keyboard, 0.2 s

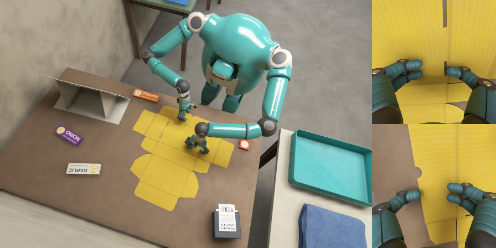R 60 1132 664, 12 98 -19, -43 -12 -90, 46, tips 0 -32 129, 12 31 131, -12 31 130. L 119 1145 453, -2 100 -4, 86 0 -52, 41, tips 0 30 128, 12 -28 128, -12 -28 129. Base. Camera 1146, 5 88 47, 100 -5 0

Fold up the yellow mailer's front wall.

R> d4 r1 w3 q4 j1 L> a2 r11 z4
